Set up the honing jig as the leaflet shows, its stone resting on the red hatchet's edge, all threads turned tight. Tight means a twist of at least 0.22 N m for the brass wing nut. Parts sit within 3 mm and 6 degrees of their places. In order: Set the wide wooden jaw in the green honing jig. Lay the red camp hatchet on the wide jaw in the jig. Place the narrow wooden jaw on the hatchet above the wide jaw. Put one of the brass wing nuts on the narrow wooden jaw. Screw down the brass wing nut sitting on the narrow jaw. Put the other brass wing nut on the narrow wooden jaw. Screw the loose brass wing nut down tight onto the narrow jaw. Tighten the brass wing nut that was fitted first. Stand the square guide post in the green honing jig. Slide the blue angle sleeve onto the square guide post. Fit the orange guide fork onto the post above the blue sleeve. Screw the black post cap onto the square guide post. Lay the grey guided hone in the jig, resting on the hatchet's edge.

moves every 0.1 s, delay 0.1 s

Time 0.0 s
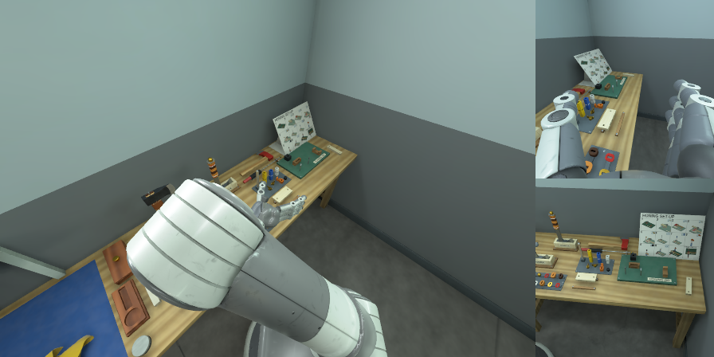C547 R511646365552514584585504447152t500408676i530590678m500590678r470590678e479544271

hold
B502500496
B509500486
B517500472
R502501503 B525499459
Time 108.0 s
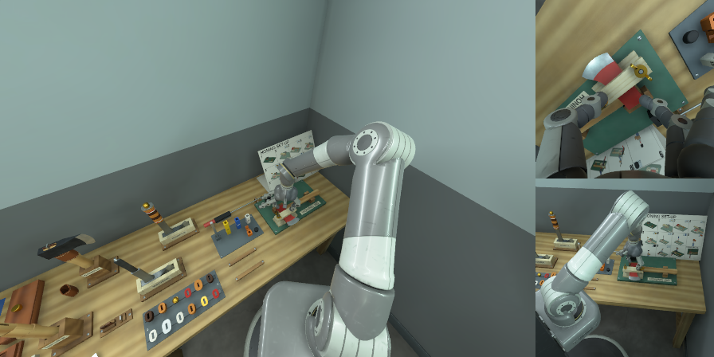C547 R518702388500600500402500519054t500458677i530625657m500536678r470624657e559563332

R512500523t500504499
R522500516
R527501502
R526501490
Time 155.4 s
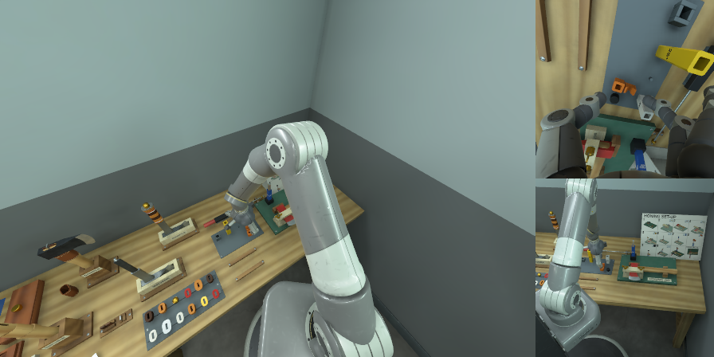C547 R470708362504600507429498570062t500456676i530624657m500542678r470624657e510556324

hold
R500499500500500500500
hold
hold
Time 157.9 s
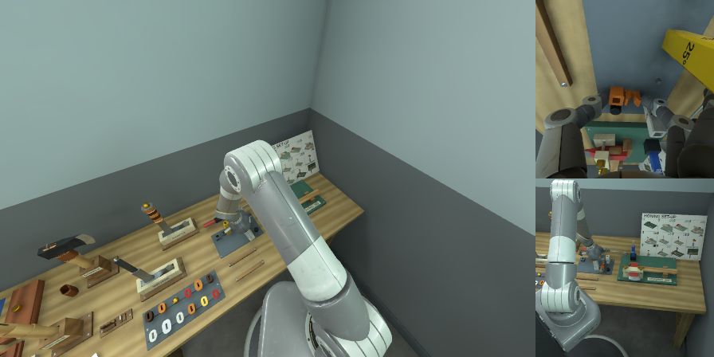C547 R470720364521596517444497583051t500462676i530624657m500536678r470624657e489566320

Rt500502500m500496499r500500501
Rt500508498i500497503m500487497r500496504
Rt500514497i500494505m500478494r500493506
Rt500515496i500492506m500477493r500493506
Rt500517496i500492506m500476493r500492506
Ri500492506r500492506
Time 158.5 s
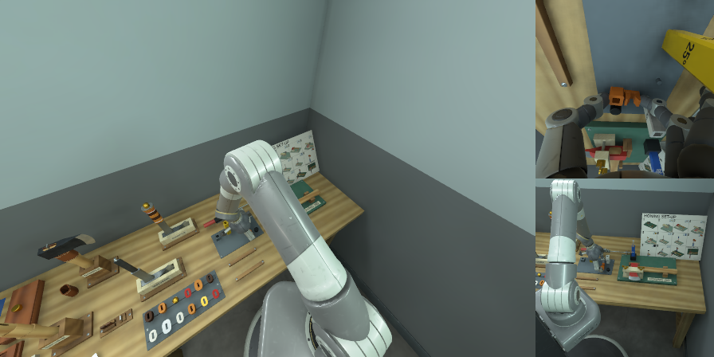C547 R470720364521596517444497583047t500463676i530619661m500534678r470619662e489566320

Ri500492505r500492506
Ri500492505r500492505
Ri500492505r500492505
R500498500i500493504r500492505
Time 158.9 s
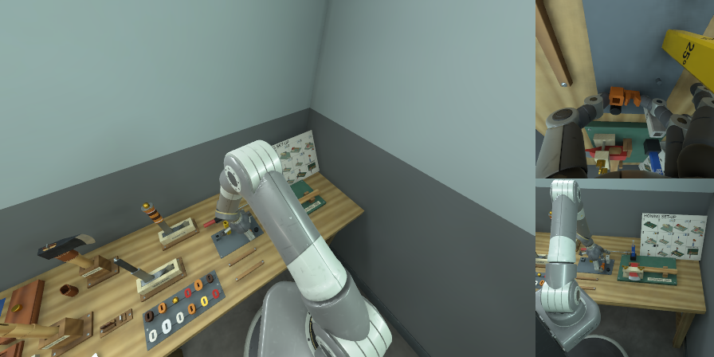C547 R470720364521596517444497583047t500464676i530610668m500534678r470610668e489566320

R500489500i500493504r500492505
R501478499i500493504r500493504
R504465497500501500500
R506455495500502500500i500495503
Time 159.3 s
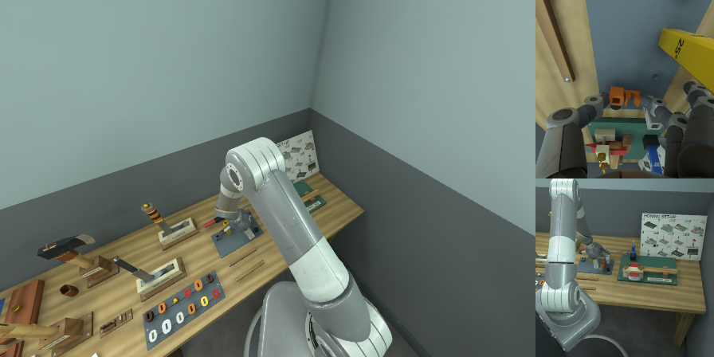C547 R470715363521596517444497583047t500464676i530602672m500534678r470601674e491562318

R507449494500503500500i500495503r500498500
R508447493499503499500
R509447493499503499500r500498501
R510448495499504499500r500497501
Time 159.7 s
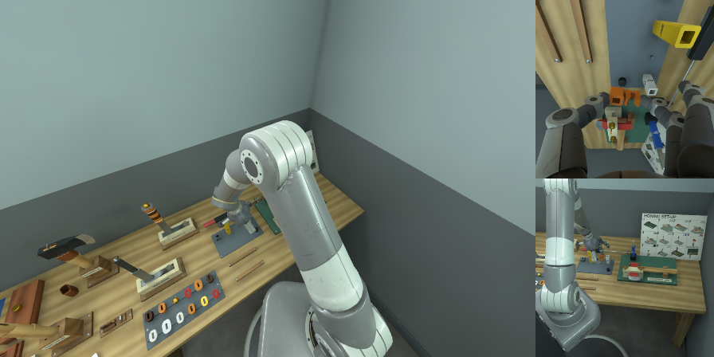C547 R473693361522596517447497585047t500464676i530596676m500534678r470597675e501548309

R514451504499511499500
R519459514499519500500
R522475528500526500500
R524491538500531499500
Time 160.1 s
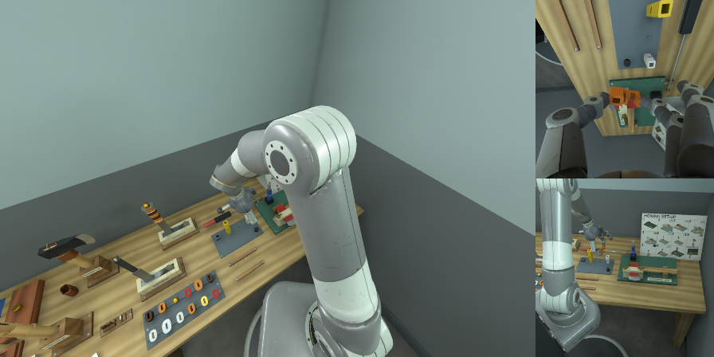C547 R479672362524596513462497592047t500464676i530595676m500534678r470594676e511538300

R525499542499534499500
R525501542499534500500
R525500543500534500500
R524500545501533499500
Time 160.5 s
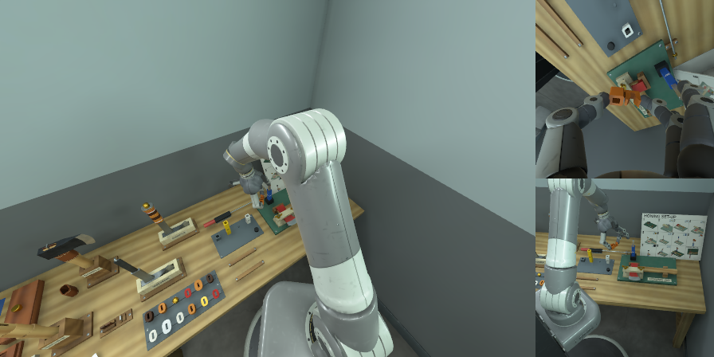C547 R490670379527596499511498599047t500464676i530595676m500534678r470594676e511545311

R519500548501532499500
R515499551500531500500e504537538
R513499550500529500500
R510501546501525500500
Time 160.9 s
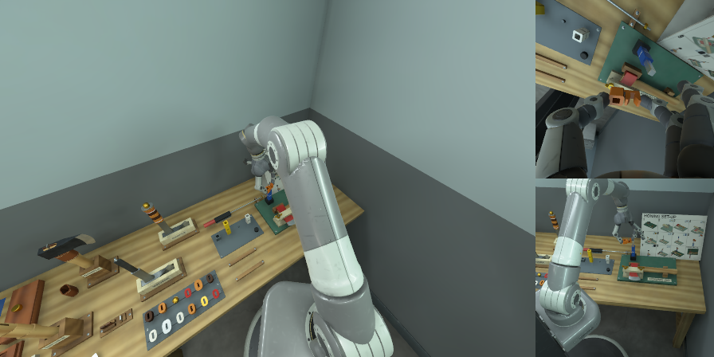C547 R499670400524596485558498581047t500464676i530595676m500534678r470594676e512559327

R505507531501516500500
R502511515501507500500
R501508505501502500500
hold
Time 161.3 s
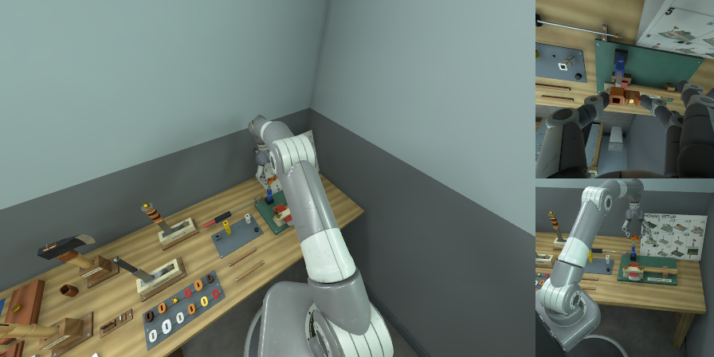C547 R502673414519596479578498563047t500464676i530595676m500534678r470594676e512574338

hold
hold
hold
hold
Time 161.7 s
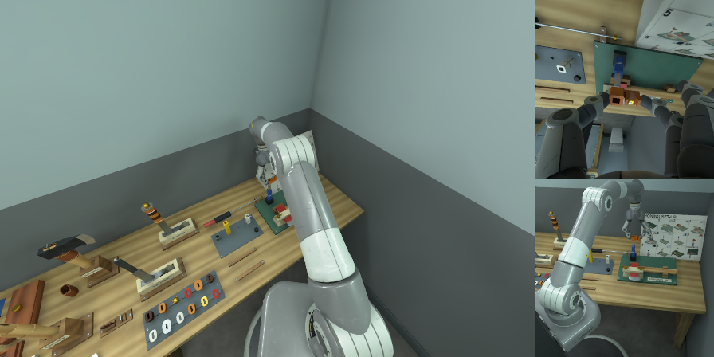C547 R502673414519596480578498563047t500464676i530595676m500534678r470594676e512575338

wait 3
R500501500
R500503500501500501500
R501505500
R501505499
R500506499500501501500
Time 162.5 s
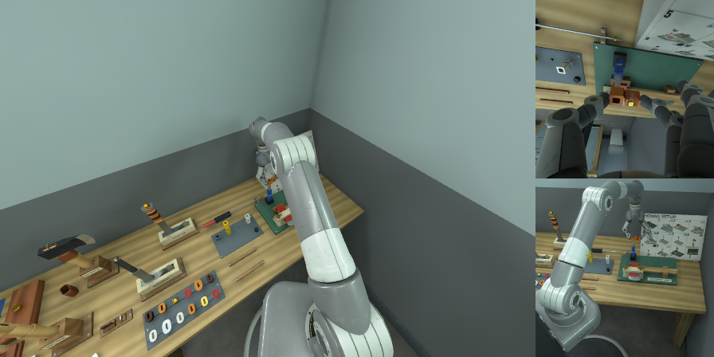C547 R502674414519596481578498563047t500464676i530595676m500534678r470594676e512574338

R500506500
R501505500
R500505500
R500504500
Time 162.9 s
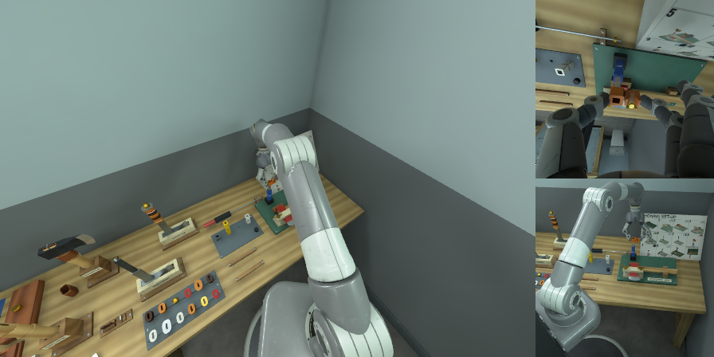C547 R502677414518596480578498562047t500464676i530595676m500534678r470594676e513575338

hold
hold
R500508499
R500516499
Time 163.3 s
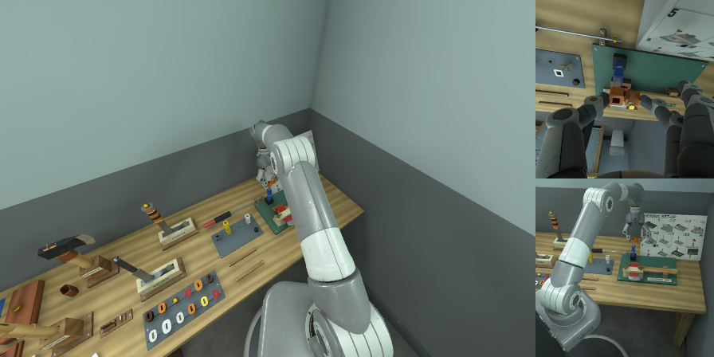C547 R502678414518596480578498562047t500464676i530595676m500534678r470594676e513575339

R500520500
R500519500
R500515500
R500509500
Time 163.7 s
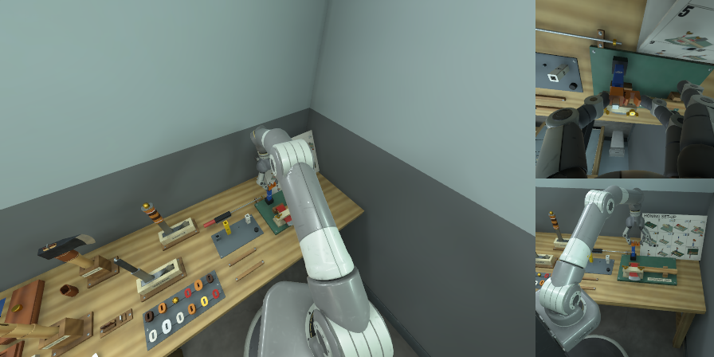C547 R502686414518596480578498562047t500464676i530595676m500534678r470594676e512579340

R500503500
hold
R500501500
hold
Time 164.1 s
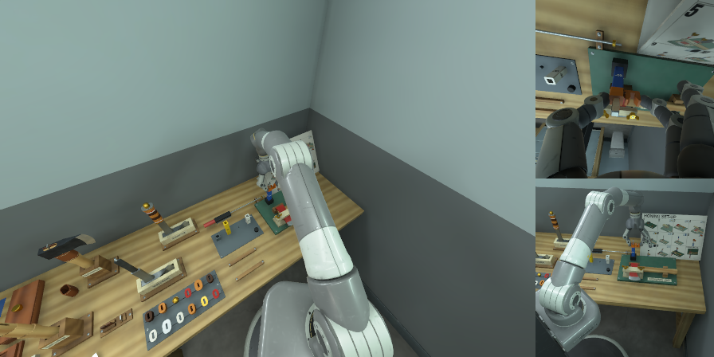C547 R502688414518596480578498562047t500464676i530595676m500534678r470594676e512580341

Rt500512497m500482496
Rt500504499m500494499
Rt500499500m500501500
Rt500498500m500502500
Rt500497500m500503500
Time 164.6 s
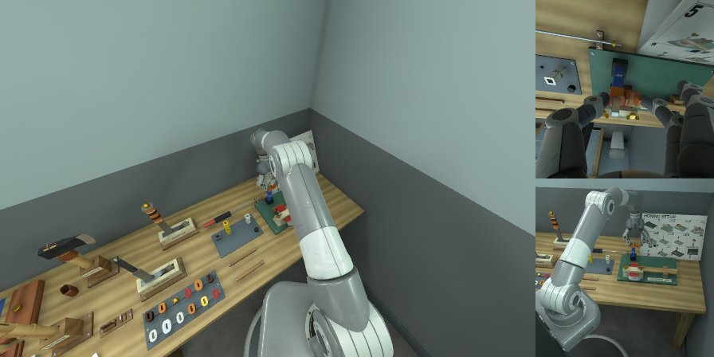C547 R502688414518596480578498562050t500463676i530595676m500536678r470594676e512580341

Rt500496500m500503500
Rt500493500i500515492m500506500r500514493
Ri500517491m500505500r500517491
Rt500496500i500521487m500503500r500521488
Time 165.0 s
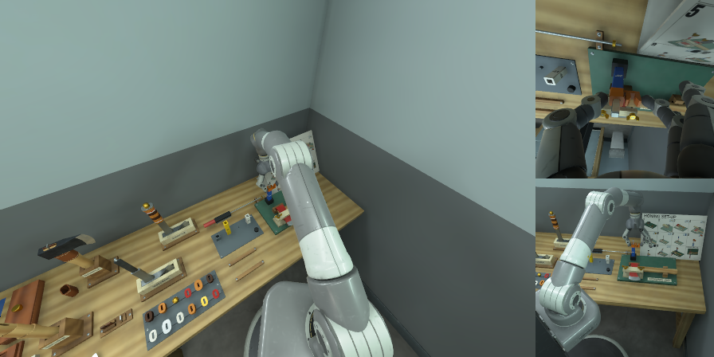C547 R502689414518596480578498562059t500458676i530601673m500540678r470600674e512580341

R500498500i500515489r500518487
R499490502i500512490r500513490
R498482501500499500500t500506500i500509492m500494500r500509492
R500479494500496500500t500512500i500506495m500488500
